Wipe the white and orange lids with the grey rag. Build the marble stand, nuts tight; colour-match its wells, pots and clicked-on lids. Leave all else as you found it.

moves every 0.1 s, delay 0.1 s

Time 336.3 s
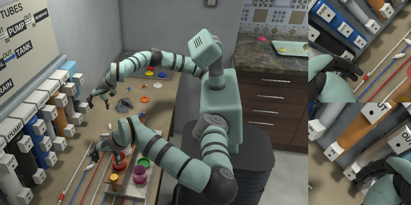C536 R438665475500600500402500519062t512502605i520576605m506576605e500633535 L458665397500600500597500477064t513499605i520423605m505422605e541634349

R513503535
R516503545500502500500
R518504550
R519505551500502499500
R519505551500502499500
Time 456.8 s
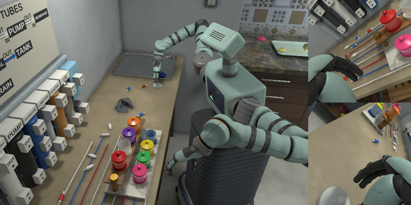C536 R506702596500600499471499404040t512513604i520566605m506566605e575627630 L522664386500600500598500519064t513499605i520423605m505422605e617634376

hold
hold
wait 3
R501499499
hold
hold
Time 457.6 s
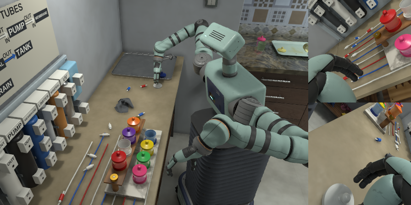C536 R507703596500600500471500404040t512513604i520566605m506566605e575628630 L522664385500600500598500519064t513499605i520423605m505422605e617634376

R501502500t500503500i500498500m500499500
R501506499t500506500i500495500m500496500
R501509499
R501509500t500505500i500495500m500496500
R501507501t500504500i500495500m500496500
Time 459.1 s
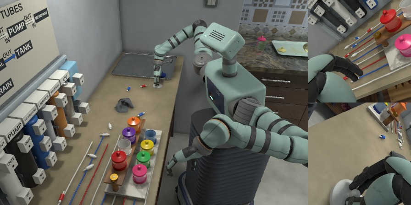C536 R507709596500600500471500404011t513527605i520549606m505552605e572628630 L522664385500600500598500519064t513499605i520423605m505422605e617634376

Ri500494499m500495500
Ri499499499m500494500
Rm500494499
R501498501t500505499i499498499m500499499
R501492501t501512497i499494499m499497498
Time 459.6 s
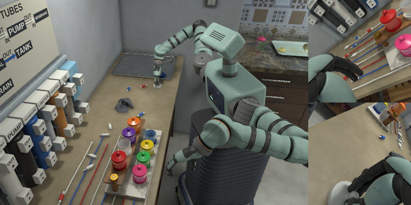C536 R507708596500600500471500404009t513524605i520545606m506547606e572628630 L522664385500600500598500519064t513499605i520423605m505422605e617634376

R501482501t501517495i498492498m499496497
R501472500t502517495i498491497m499493497
R501466500i498490496m500492496
R501470499t502517494i498490496
R501478500500499500500t502518494i497490496
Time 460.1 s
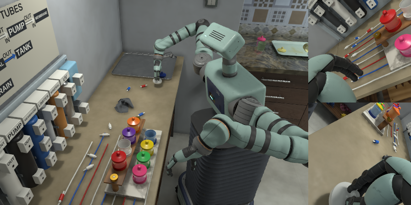C536 R507700596500600500471500404005t512527605i520544606m505546605e577626629 L522664386500600500598500519064t513499605i520423605m505422605e617634376

R501488501i497493497m499491496
hold
hold
hold
B502504500
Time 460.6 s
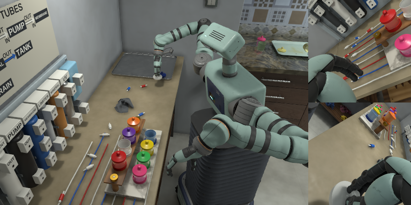C536 R507692596500600500472500404004t513528605i521542605m505547606e579626628 L522664385500600500598500519064t513499605i520423605m505422605e617634376

B506514500
Ri497491496 B511525500
B513528500
B510522500
hold
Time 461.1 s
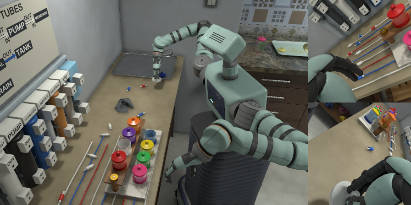C536 R505692586500600500472500404004t513528605i521542605m505547606e577626619 L520664376500600500598500519064t513499605i520423605m505422605e615634367

hold
R503502511
hold
hold
hold
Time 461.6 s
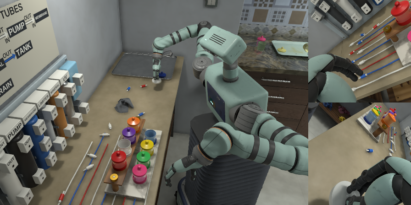C536 R505692585500600499472499404004t513528605i521542605m505547606e577626616 L520663375499600499598501519064t513499605i520423605m505422605e615634364

hold
hold
hold
hold
R499492495
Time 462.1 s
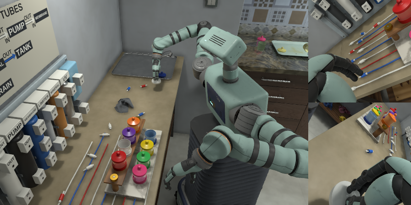C536 R505692584500600500472500404004t513528605i521542605m505547606e577626616 L520664373500600500598500519064t513499605i520423605m505422605e614634364

R497484487e498502501
R495482473e494507504
R492482461e485506505
R490484455e476502503
R489487453e470501502
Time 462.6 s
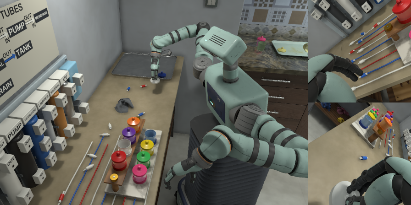C536 R502685573500600500472501404004t513528605i521542605m505547606e573627617 L520664373500600500598500519064t513499605i520423605m505422605e614634364

R489489451
R489489451
R489489451
R489489451
R489489451
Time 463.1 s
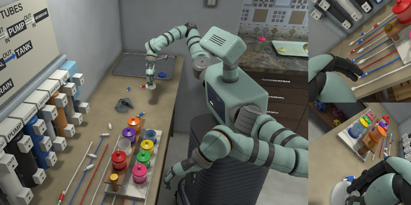C536 R495679546501600501472501404004t513528605i521542605m505547606e553629617 L520664373500600500598500519064t513499605i520423605m505422605e614634364

R489489451
R489489451t503517494i496491496m499491495
R489489451
R489489450500500501500
R489488450
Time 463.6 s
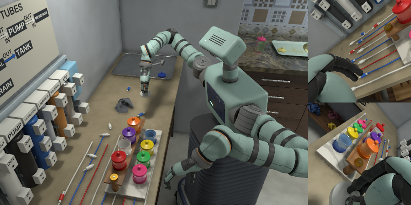C536 R489674521501600501472501404004t513528605i520542605m505546605e524635607 L520664373500600500598500519064t513499605i520423605m505422605e615634364

R489489451
R489489452
R489489452
R489490451e475493454
R488489451e479493452
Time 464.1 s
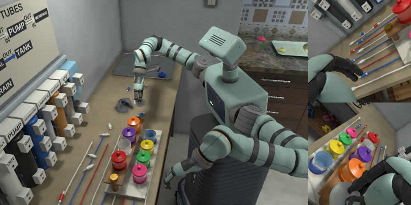C536 R482668491501600501472501404004t513528605i519543605m505546605e503635584 L520665373500600500598500519064t513499605i520423605m505422605e615634364

R488489452
R488489452
R488489452
R489489452
R489490452
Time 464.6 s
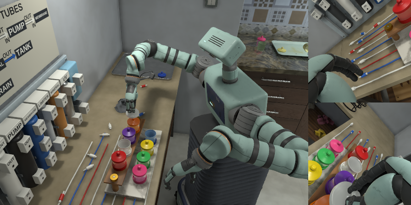C536 R476662463501600501472501404004t513528605i519543605m505546605e494632557 L520665373500600500598500519064t513499605i520423605m505422605e615635364

R488494452500501501500
R488500454
R490513462
R493525473t501517494
R495526486
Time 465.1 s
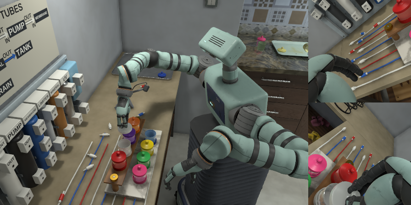C536 R470662438501600502472502404004t513528605i519543605m505546605e495633529 L520665373500600500598500519064t513499605i520423605m505422605e615635364

R498520496
R500511501t501514495m500493496
Rt501512497i498492497m500494497
hold
hold
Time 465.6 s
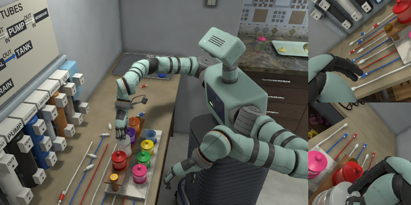C536 R468671434500600501472501404005t512527605i519543606m505546605e495638525 L520664373500600500598500519064t513499605i520423605m505422605e615635364

hold
hold
hold
R500498503
hold
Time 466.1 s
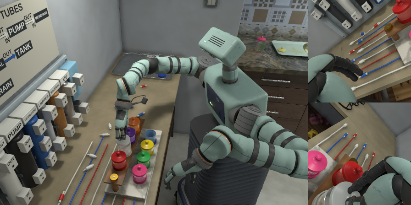C536 R468672434500600501472501404005t512527605i519543606m505546605e495638525 L520665373500600500598500519064t513499605i520423605m505422605e615635364

hold
hold
R503499502496500498500
R505500503493500497500
R504503503495500498500
R502506502498500499500
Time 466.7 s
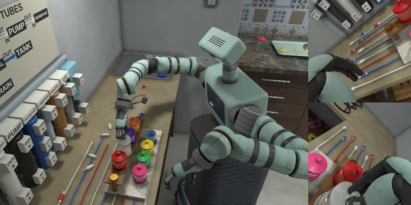C536 R469672434502600498471498404005t512527605i519542606m505546605e494640528 L520665373500600500598500519064t513499605i520423605m505422605e615635364

R501507501
R501506501
R501504501
R501504502e501500500
R501504502e501501499
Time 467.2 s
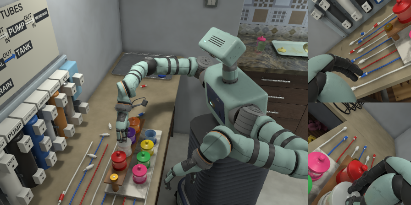C536 R469676434503600495471496404005t512527605i519542606m505546605e493642529 L520665373500600500598500519064t513499605i520423605m505422605e615635364

R501506502t501515494i499492496m500495498
R501509501t502517494m500494498
R500512501t502519493i498491496
R500514501t503520493i498494498m500493498
R500516502i498495498
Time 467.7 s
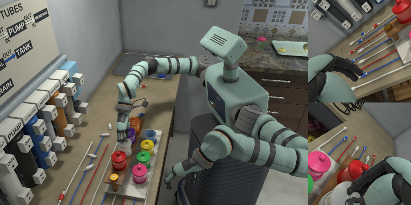C536 R469677434502600494471495404004t512526605i520540604m505545603e493642530 L520664373500600500598500519064t513499605i520423605m505422605e615634364

hold
hold
R500510501
R500504501
R500502501
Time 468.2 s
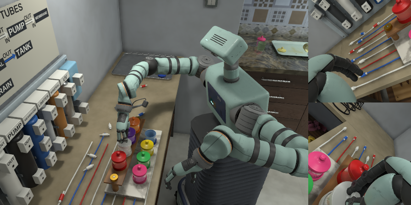C536 R469677434503600494471495404004t512526605i520540604m505546603e493643529 L520665373500600500598500519064t513499605i520423605m505422605e614634364

hold
R501503502
hold
hold
R500507502
R500512502
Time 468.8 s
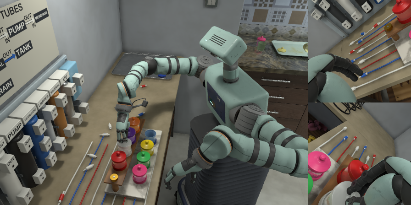C536 R469676434503600494472495404004t512526605i520540605m505546604e493642529 L520664373500600500598500519064t513499605i520423605m505422605e615634364

R500515502
R500518501
R500519501
hold
hold
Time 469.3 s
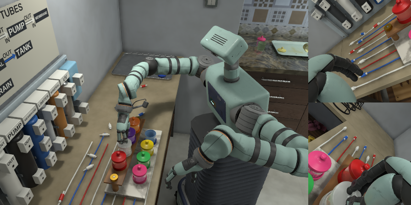C536 R469677434502600493471494404004t512528604i520541605m505548604e493643529 L520664373499600500598500519064t513499605i520423605m505422605e614633364

R500515501
R500508501
R500501501
R500499502
R501499502
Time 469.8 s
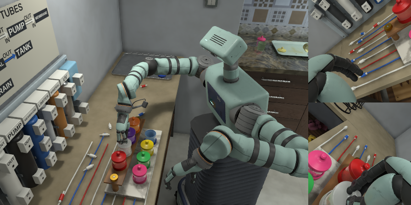C536 R469677434503600495472496404003t512528604i520541605m505547604e493643529 L520665373500600500598500519064t513499605i520423605m505422605e614634364

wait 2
Rt502513496i498495498m500493497
Rt500504499i499498499m500497499
Rt500499500i500501500m500501500
Rt500499500i500501500
Rt500498500i500502500m500502500
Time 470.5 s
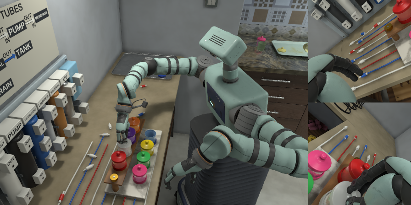C536 R469677434503600495472496404005t512527605i521542605m505548605e493643529 L520664373500600500598500519064t513499605i520423605m505422605e615634364

Rt500498500i500502500m500503500
Rt500495499i501508499m500506500
Rt501490500i500518499m500513500
Rt501492500i499520499m501515500
Rt501496500i498516499m501511500
Ri499505501m501502501
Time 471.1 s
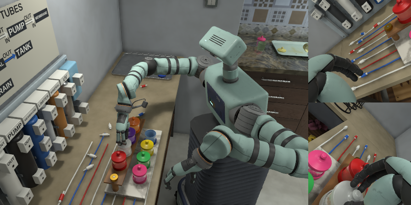C536 R469677434503600495471496404028t512519604i521557604m505560605e493643529 L520664373500600500598500519064t513499605i520423605m505422605e615634364

Ri500499501m500497500
Ri500496501m500496500
Rm500498500
R501497501
R501492501
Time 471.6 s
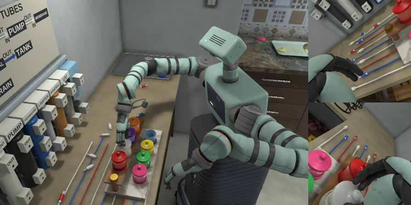C536 R469677434503600495471496404030t513518604i520561605m506561605e493643529 L520664373500600500598500519064t513499605i520423605m505422605e615634364

R501485502
R501478502
R501474502
R501477501
R501483501
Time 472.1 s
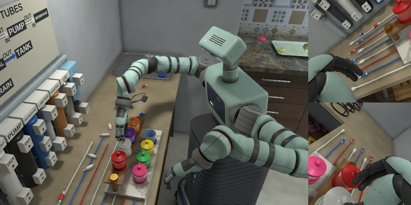C536 R469669434503600495472496404030t513518604i520560605m506561605e494638529 L520664373500600500598500519064t513499605i520423605m505422605e615634364

R501490501
hold
R501499502
hold
B500500499
B497501492
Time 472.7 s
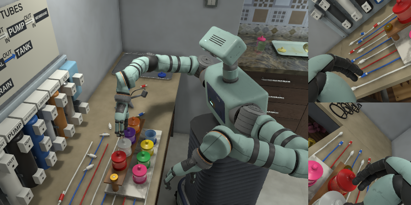C536 R469665434503600495471496404030t513518604i520560605m506561605e495636528 L520665373500600500598500519064t513499605i520423605m505422605e615634364

B493502478
B488503462
B483504449
B480506439
B478506433
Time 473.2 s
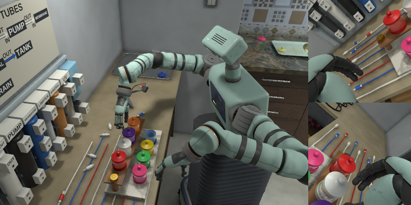C536 R468665449503600495461496408030t513518604i520560605m506561605e504636539 L512665382500600500600500509064t513499605i520423605m505422605e606634363

B478506432
B479506434
B481506441
B483505450
B488503463
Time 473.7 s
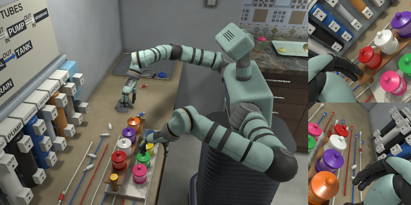C536 R472665480501600494441496419030t513518604i520560605m506561605e530636561 L500664405500600500599500486064t513499605i520423605m505422605e585634365

B493501478
hold
hold
hold
hold
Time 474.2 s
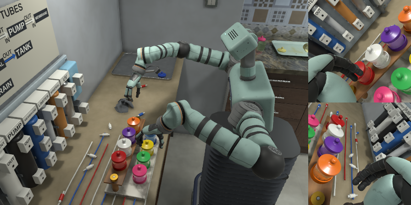C536 R476665492501600494434496425030t513518604i520560605m506561605e539637566 L496665415500600500597500476064t513499605i520423605m505422605e578634367

hold
hold
hold
hold
R504501510t500498500i500503500m500502500
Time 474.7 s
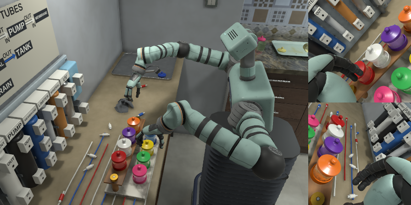C536 R476665492501600494434496425030t513518604i520560605m506561605e539636566 L496664415500600500597500476064t513499605i520423605m505422605e579634367

R507503521t500495500i500505500m500505500
R511505534
R514508544501500500500
R516510549
R516510550
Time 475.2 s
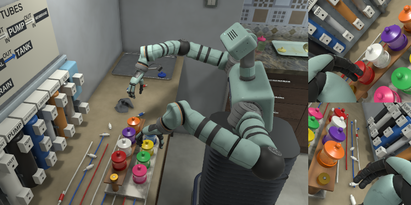C536 R480668506500600494434496425039t513514604i520565605m506566605e542639580 L496665415500600500597500476064t513499605i520423605m505422605e579634367

R515510550
R515511550501500499500
R516511551e525506534
R516510551
R515510551501500500500
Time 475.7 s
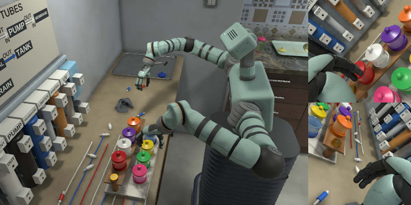C536 R488674533500600495434496425040t513513604i520565605m506566605e555644603 L496665415500600500597500476064t513499605i520423605m505422605e579634367

R515511551
R515510551
R515510550501499499500
R515510549
R515511550501500500500
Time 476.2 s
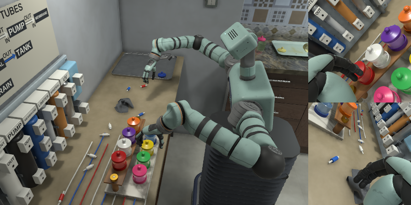C536 R495681561500600496434497425040t513513604i520565605m506566605e572648618 L496665415500600500597500476064t513499605i520423605m505422605e579633367

R515511550
R515510550501500499500
R515510549502500499500
R515511549e521498507
R515510549
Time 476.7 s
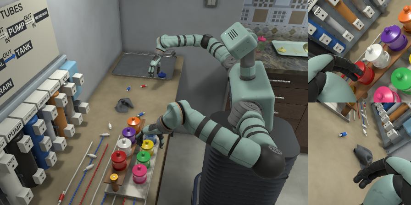C536 R503687589500600498434498425040t513513604i520565605m506566605e587649626 L496664415500600500597500476064t513499605i520423605m505422605e579633367

R515510549
R515511549501501500500
R515511549
R514513546502500500500
R513515541
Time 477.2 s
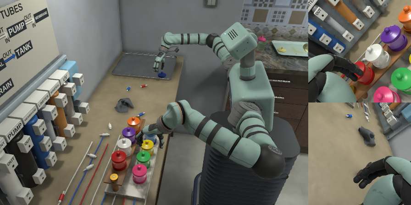C536 R511694616500600498433499425040t513513604i520565605m506566605e597649628 L496664416500600500597500476064t513499605i520423605m505422605e579634367

R509516529
R505514516
R503508506
hold
hold
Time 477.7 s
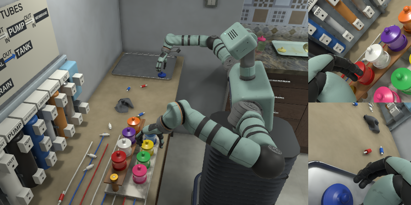C536 R515702630500600500434500425040t513513604i520565605m506566605e598653629 L496664416500600500597500476064t513499605i520423605m505422605e579634367

hold
hold
hold
R500499498
hold
R501498498
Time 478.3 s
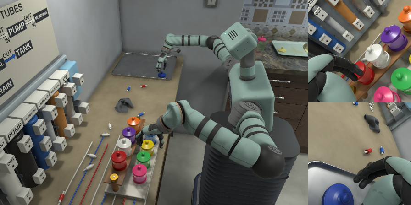C536 R515702630500600500434500425040t513513604i520565605m506566605e598653629 L496664416500600500597500476064t513499605i520423605m505422605e579634367

hold
hold
hold
R501502500t500505500i500495500m500495500
R501506500
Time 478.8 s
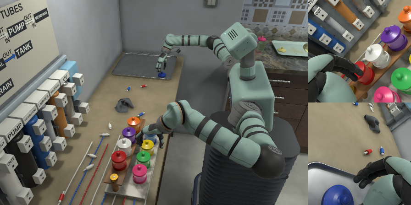C536 R515702630500600500434500425040t513513604i520565605m506566605e598653629 L496664416500600500597500476064t513499605i520423605m505422605e579634367

R501509500m500495500
R501509500t500504500i500496500m500495500
R501507500i500496500m500495500
R501504500t500503500i500496500m500495500e498499499
R501501499t500503500i500496500m500495500
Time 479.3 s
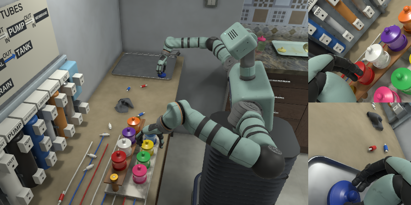C536 R515707630500600500434500425026t513519604i520558605m506558605e597655629 L496664416500600500597500476064t513499605i520423605m505422605e579634367

Rt500503500i500496500m500495500
Rt500504500i500496500m500495500
Rt500504500i500496500m500495500
Rt500504500i500496500m500495500
Rt500504500i500496500m500495500
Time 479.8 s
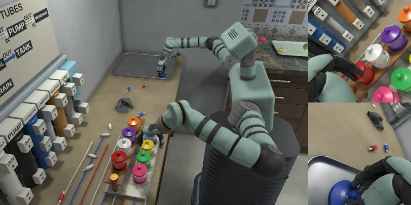C536 R515708630500600500434500425015t513524604i520552605m506550605e597654629 L496664416500600500597500476064t513499605i520423605m505422605e579633367

Rt500499500i500495500m500494500
Ri500495500m500494500
Ri500495500m500494500
Ri500495500
Rt500505499i500499499m499498498
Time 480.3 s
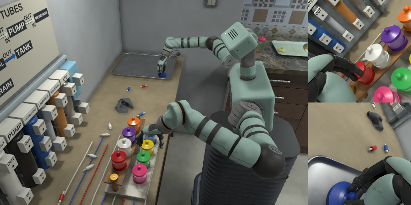C536 R515707630500600500434500425011t513521605i520545605m506544606e597654629 L496664415500600500597500476064t513499605i520423605m505422605e579633367

Rt500512498i499497499m499495497
R501498500t501518495i498496497m499493495
R501490499t501517495i498494497
R501481495t501517495i498492497m499491496
R499479481t500516495
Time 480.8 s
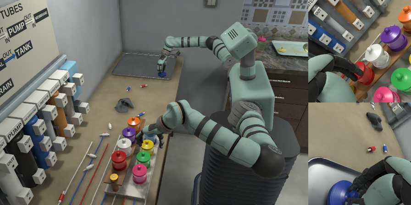C536 R515705630500600500434500425006t514525604i519545605m505543605e597653629 L496664416500600500597500476064t513499605i520423605m505422605e579633367

R497481467
R496485456
R495489450
R494491448
R494493447
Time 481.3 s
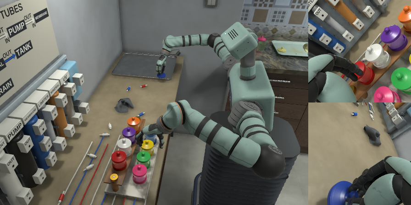C536 R512697608500600501434501425005t513525604i519544605m505542605e599649628 L496664415500600500597500476064t513499605i520423605m505422605e579633367

R494493446
R494493446
R494493446e477501494
R495493447e476501493
R495492447e473502491
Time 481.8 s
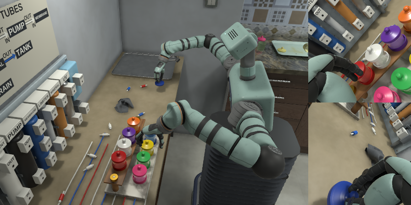C536 R508694578500600501434501425005t513525604i519544605m505542605e590649627 L496665415500600500597500476064t513499605i520423605m505422605e579634367

R494492447e469502488
R494493447e468502486
R495493447
R495493447
R495493447
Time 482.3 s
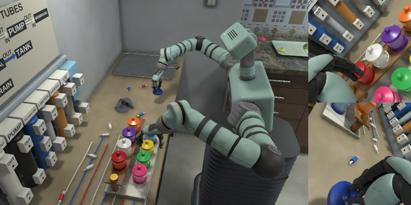C536 R505691549500600501434501425005t513525604i519544605m505542605e573650619 L496664415500600500597500476064t513499605i520423605m505422605e579634367

R494492447t499516495i499492496m500492496
R494493447
R495493448
R495492448
R495493448
